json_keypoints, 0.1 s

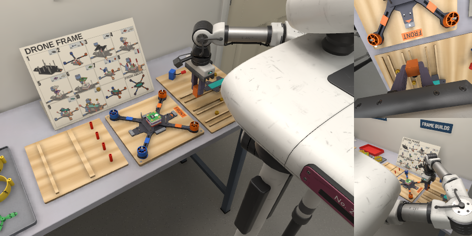R 618 -72 105, 0 1 -100, 100 1 0, 27. Base. Camera -48 486 800, 58 -41 -70, -56 -83 2
{"arm": {"points": [617.8, -73.5, 224.7, 594.1, -72.5, 104.8, 641.1, -72.2, 104.7]}, "base": [0.0, 0.0, 0.000]}

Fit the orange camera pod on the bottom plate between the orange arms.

{"arm": {"points": [622.4, -10.4, 224.7, 603.0, -8.3, 104.7, 642.0, -8.0, 104.8]}}
